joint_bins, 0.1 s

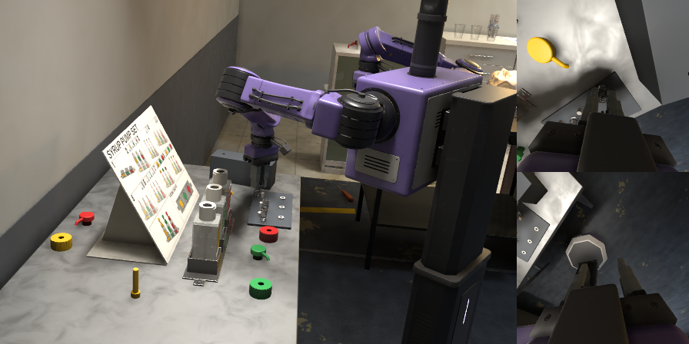R joints 81 80 119 137 -28 -132 108, 339 -269 263, 0 0 -100, -2 -100 0, 52. L joints 96 16 63 88 -61 -76 80, 491 26 47, 0 0 -100, -19 -98 0, 19. Torso joints 762. Base. Camera -546 1337 705, 58 -73 -35, -76 -64 8

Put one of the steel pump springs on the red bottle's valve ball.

128 128 128 128 128 128 128 141 131 129 129 130 131 126 129 36 128 128 128 128
